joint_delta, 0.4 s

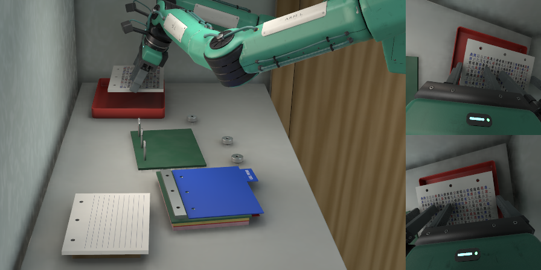R joints 49 11 -23 62 31 -80 -3, 816 -182 89, 39 21 -90, 34 -94 -8, 106. L joints 64 -1 -68 57 34 -77 78, 773 -55 87, 46 2 -89, 35 -92 16, 52. Torso joints 709. Base. Camera 117 1554 668, 25 -89 -39, -96 -29 3

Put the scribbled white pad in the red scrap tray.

R505475499418512567459498 L481483498441479558498498 B500500500
